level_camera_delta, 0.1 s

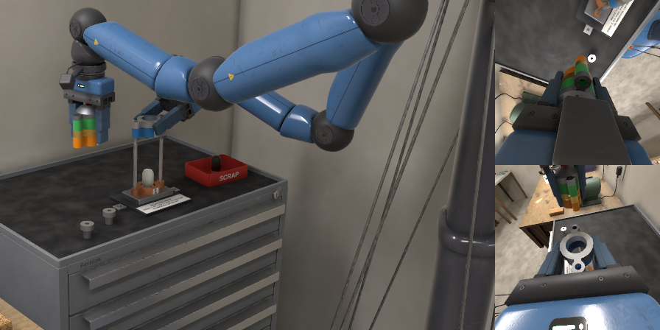R -187 523 1646, -62 42 -66, -73 0 69, 54. L -297 512 1524, 0 100 1, 88 0 -47, 55. Base. Camera 705, 2 35 94, 100 -6 0

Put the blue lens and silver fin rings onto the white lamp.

R500501499500500500490 L500499500500500500490 B500500500
